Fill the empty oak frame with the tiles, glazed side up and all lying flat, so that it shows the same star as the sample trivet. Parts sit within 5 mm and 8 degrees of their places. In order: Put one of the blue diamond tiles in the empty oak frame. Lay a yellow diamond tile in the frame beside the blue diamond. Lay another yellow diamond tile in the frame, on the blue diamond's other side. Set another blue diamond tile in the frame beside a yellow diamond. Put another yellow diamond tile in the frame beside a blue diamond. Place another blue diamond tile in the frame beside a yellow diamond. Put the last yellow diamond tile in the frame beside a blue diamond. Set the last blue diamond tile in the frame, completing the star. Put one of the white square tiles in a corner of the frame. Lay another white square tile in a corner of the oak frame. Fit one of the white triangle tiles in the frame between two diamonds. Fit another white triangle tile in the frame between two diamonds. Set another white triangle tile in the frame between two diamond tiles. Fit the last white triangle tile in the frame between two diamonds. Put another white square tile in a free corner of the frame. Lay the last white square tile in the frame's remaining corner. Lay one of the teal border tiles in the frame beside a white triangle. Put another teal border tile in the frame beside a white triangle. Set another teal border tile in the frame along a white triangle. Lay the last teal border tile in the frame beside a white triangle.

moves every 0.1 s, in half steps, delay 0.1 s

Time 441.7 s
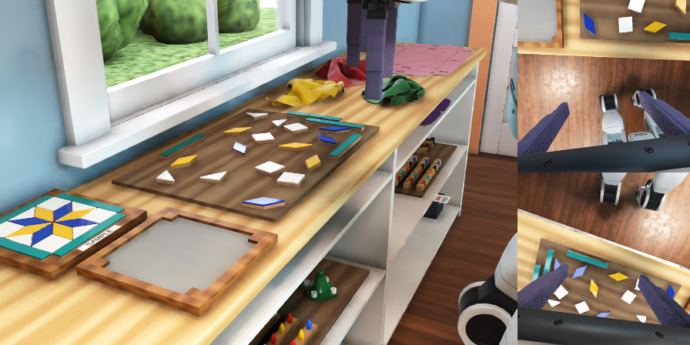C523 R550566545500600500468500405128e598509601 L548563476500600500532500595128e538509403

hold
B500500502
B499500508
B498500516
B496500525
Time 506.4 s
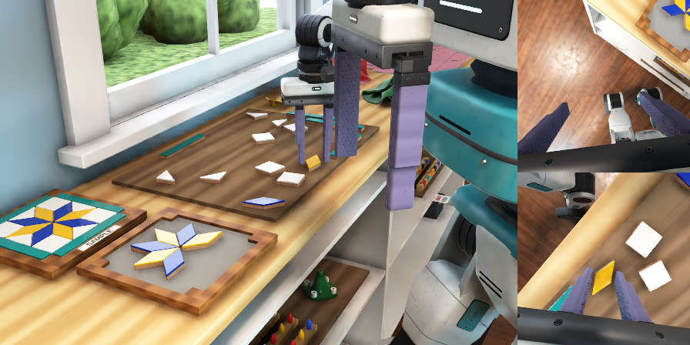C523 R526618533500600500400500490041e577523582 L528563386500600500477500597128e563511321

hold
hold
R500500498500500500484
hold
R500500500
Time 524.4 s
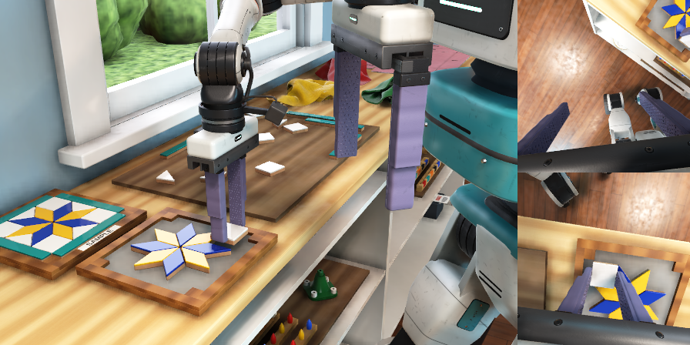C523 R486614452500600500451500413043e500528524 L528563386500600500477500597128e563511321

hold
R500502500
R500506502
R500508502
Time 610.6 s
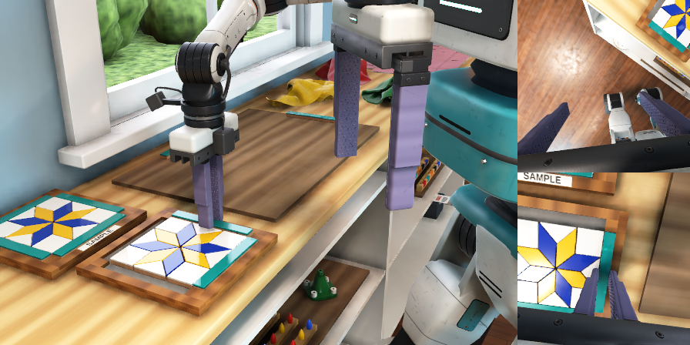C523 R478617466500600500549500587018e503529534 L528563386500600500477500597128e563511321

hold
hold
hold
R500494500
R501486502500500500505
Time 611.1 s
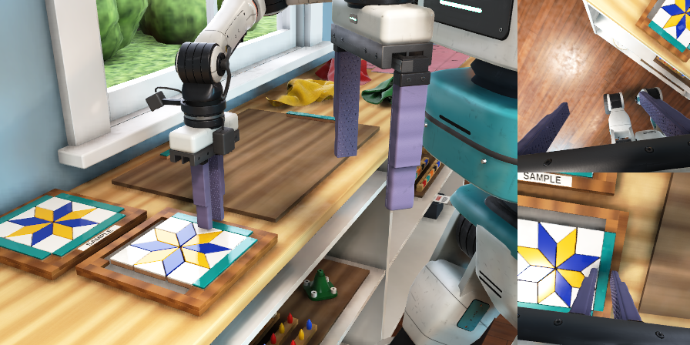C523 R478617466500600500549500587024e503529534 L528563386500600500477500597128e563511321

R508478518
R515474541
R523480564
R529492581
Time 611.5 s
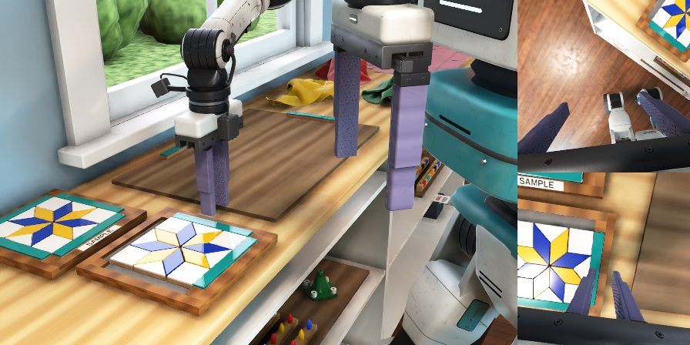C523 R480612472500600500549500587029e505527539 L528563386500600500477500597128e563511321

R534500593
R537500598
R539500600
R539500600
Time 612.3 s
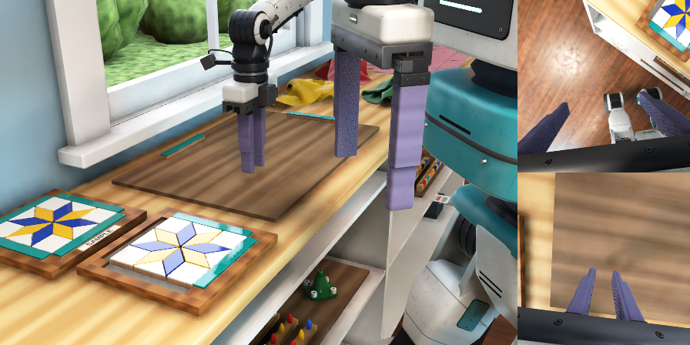C523 R496611515500600499549501587029e537526572 L528563386500600500477500597128e563511321

R539500600
R539500600
R537500600e599496516
R537500600e595500509
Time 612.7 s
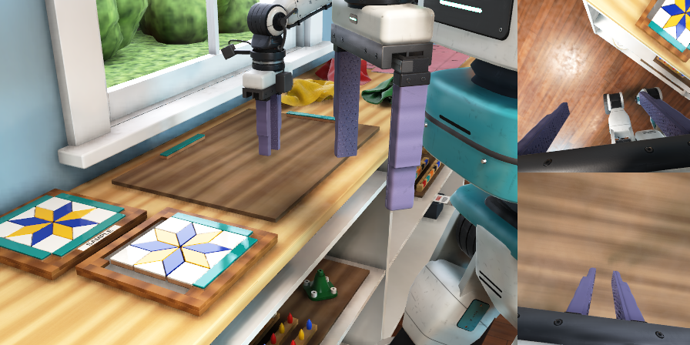C523 R505611537500600500549500587029e560524581 L528563386500600500477500597128e563511321

R537500600e589498508
R536500602e580496501
R536500602e573496498
R537500600e565496496
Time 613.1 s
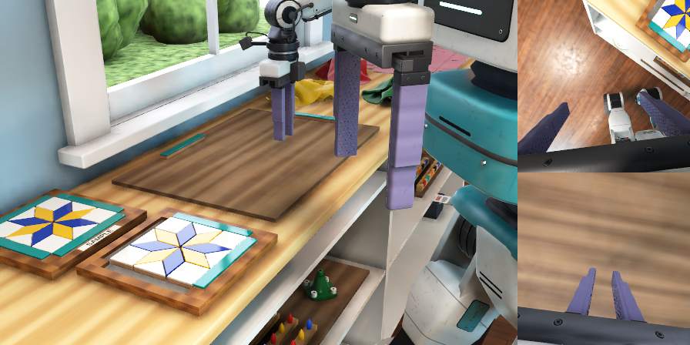C523 R513611559500600500549500587029e580523582 L528563386500600500477500597128e563511321

R537502600e556498491
R536502602e548500491
R537500600e539500491
R537498600e529498493
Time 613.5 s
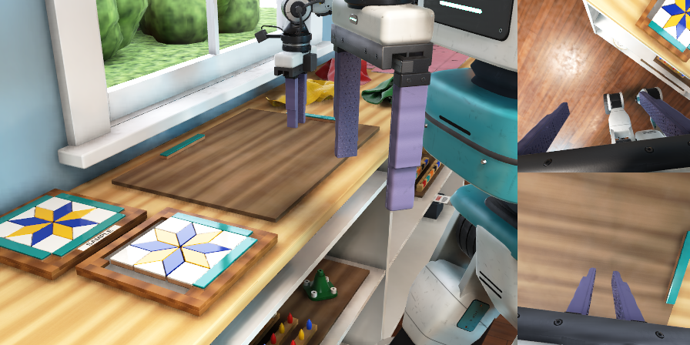C523 R521612582500600499549500587029e592523580 L528563386500600500477500597128e563511321

R537500600e519498497
R537502600e514502495
R535504591e504502499
R530508580e500506498
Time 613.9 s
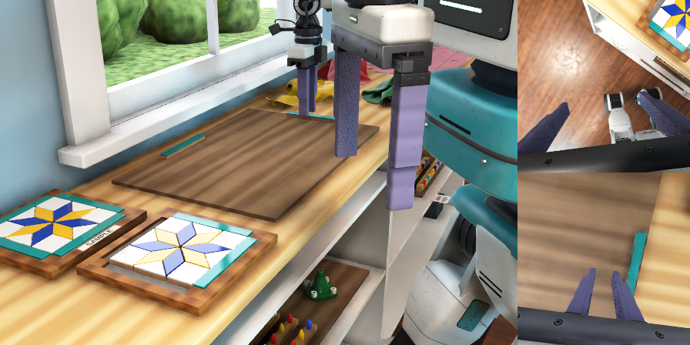C523 R529612604500600499549500587029e597523579 L528563386500600500477500597128e563511321

R520514559
R513518538
R508512518
hold
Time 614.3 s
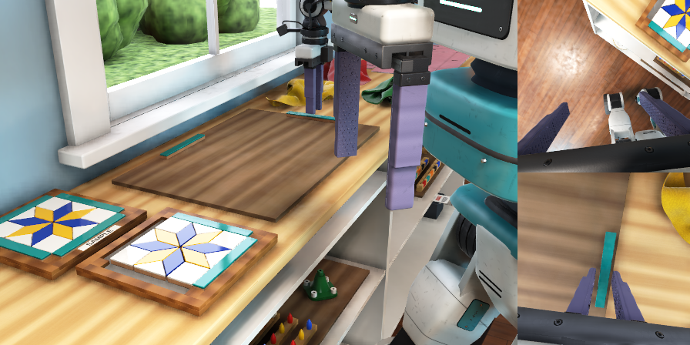C523 R534615615500600500549500587029e596525579 L528563386500600500477500597128e563511321

hold
R498508500
R500516500
R500516500
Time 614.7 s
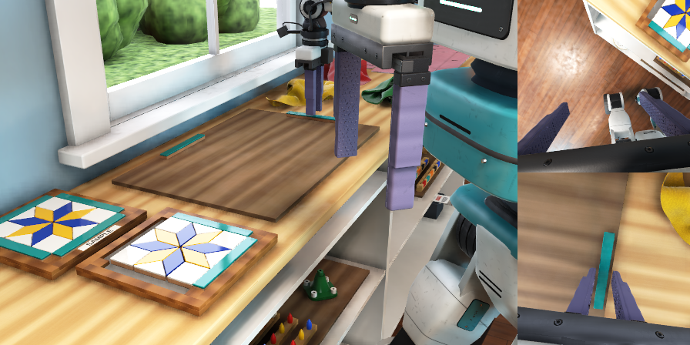C523 R534616615500600500549500587029e595525579 L528563386500600500477500597128e563511321

R500512500
hold
hold
R500500500500500500484
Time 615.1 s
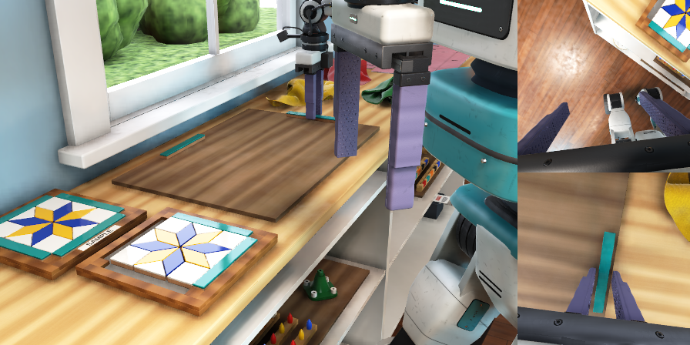C523 R534618615500600500549500587029e595525580 L528563386500600500477500597128e563511321

hold
hold
hold
R500496500
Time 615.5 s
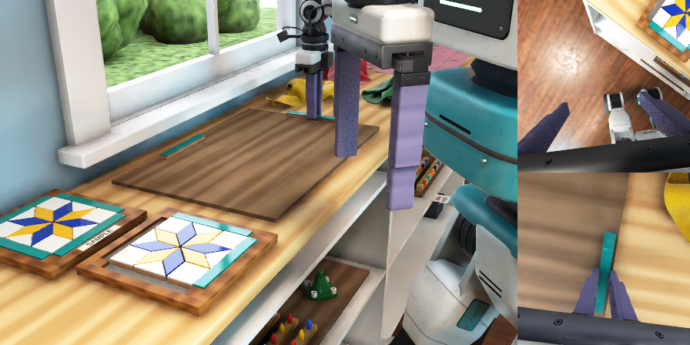C523 R534618615500600500549500587018e595525580 L528563386500600500477500597128e563511321

R500486500500500500494
R499474496
R490472481500494500500
R480474464500488500500
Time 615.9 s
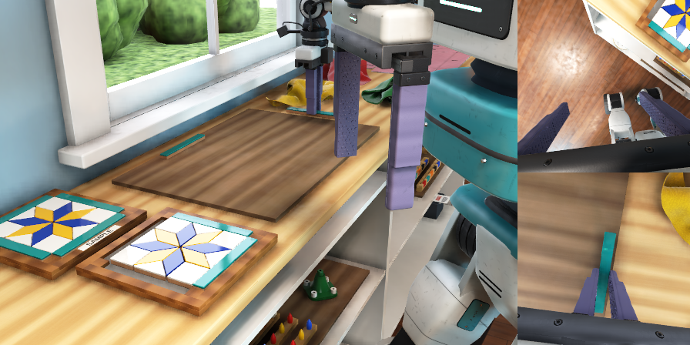C523 R533614614500600500549500587018e596524579 L528563386500600500477500597128e563511321

R467484442500484500500e502500499
R459494426500480500500
R453500414498476500500
R450500409498474500500
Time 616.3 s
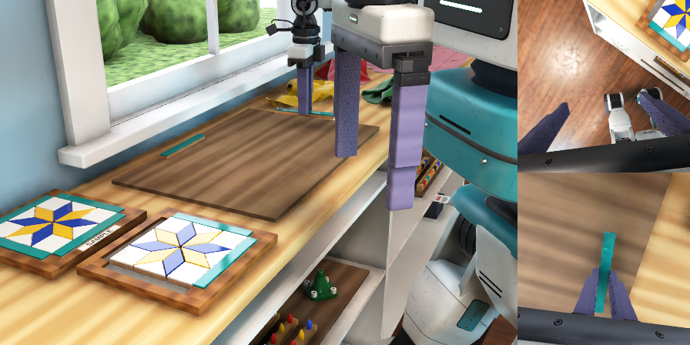C523 R526612601500600501536499593018e595523579 L528563386500600500477500597128e563511321

R451500407500472500500e467500508
R449500407500472500500e464508505
R449500407498474501500
R449500407498474501500
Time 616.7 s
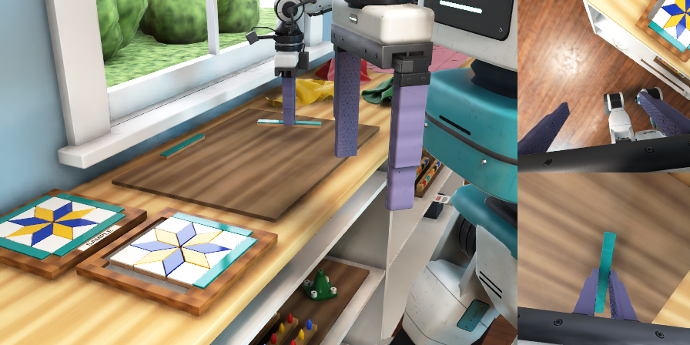C523 R515612580500600501516499599018e588523581 L528563386500600500477500597128e563511321

R451500407498474500500
R451498407500474500500
R449498407500474500500
R449500409498474500500
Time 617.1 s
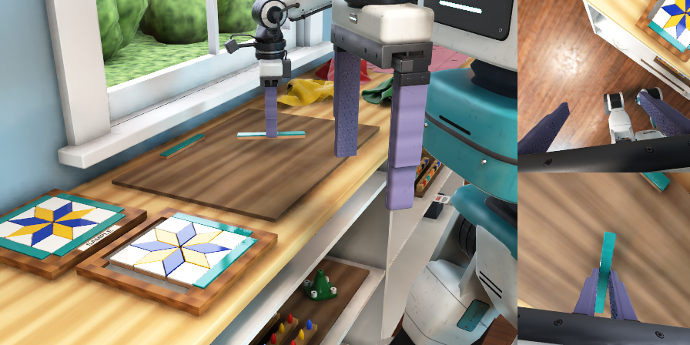C523 R504612560500600501496499600018e574523582 L528563386500600500477500597128e563511321

R449500409498474500500
R451500407500474502500
R451500407500474502500
R449498407500474500500
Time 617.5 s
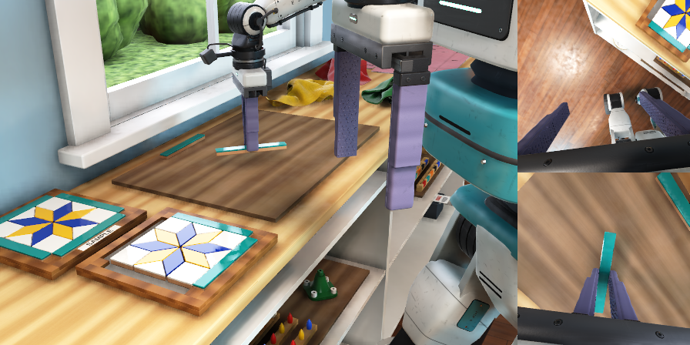C523 R493612539500600501476499597018e555524580 L528563386500600500477500597128e563511321

R449498409498472500500e408500463
R450500409498472501500e412496455
R449498409500474502500
R451500407500474500500
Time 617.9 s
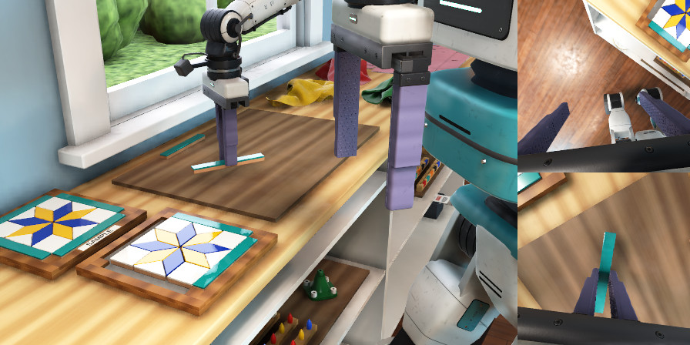C523 R481612519500600500456500590018e535525571 L528563386500600500477500597128e563511321

R449500407500474500500
R449500407500474502500
R451498407498474501500
R451498407498474501500
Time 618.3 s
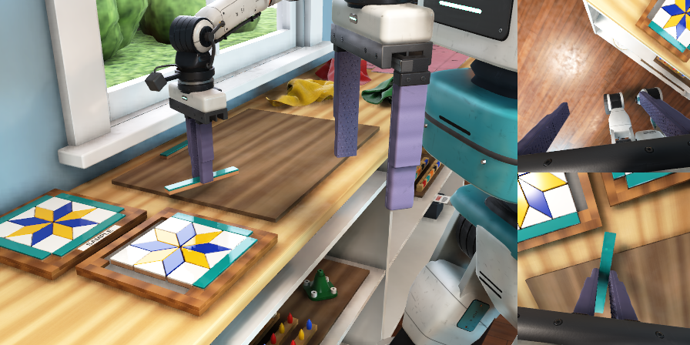C523 R470612498501600501439500579018e517526557 L528563386500600500477500597128e563511321

R449500409500474502500
R449500409500474502500
R449498407500474502500
R450500409500474502500
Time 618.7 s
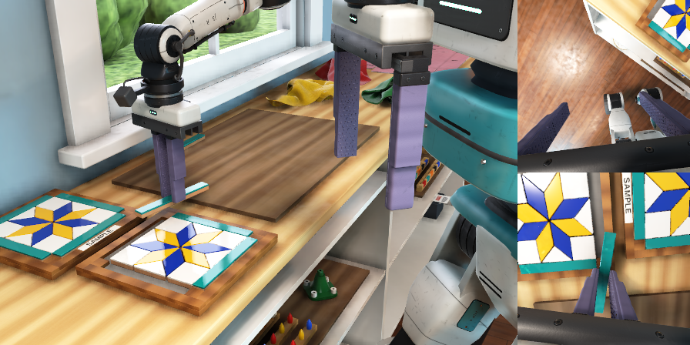C523 R459612478501600500425500566018e505527538 L528563386500600500477500597128e563511321

R455502417500476502500
R460504428500478502500
R470508447500484502500
R479512468500490502500
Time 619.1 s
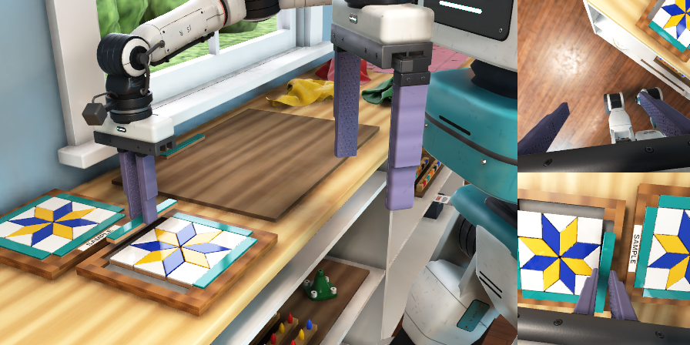C523 R450612460501600500414500551018e499530517 L528563386500600500477500597128e563511321

R489508487
R497502497
hold
hold
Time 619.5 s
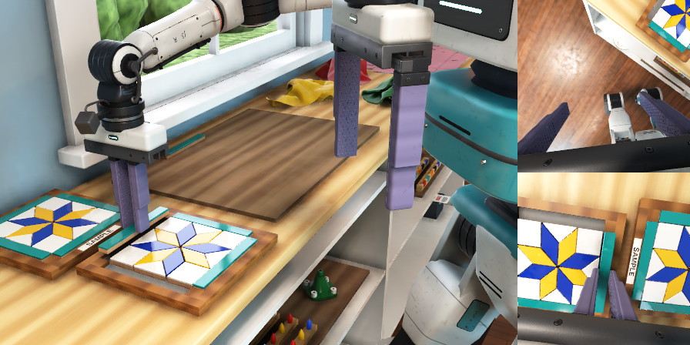C523 R448614457500600500413500549018e498531511 L528563386500600500477500597128e563511321

R500502500
R502506500
R502508500
R500506500
R500506500
